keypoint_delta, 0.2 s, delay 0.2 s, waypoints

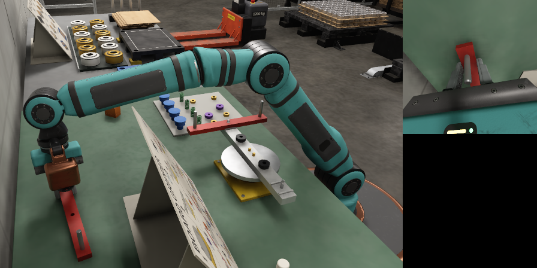R -323 621 671, 10 98 -18, 88 0 47, 30. Base. Camera 632, 2 54 84, 100 -4 0

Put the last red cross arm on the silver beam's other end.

R500500533525500515473500487 B500500500
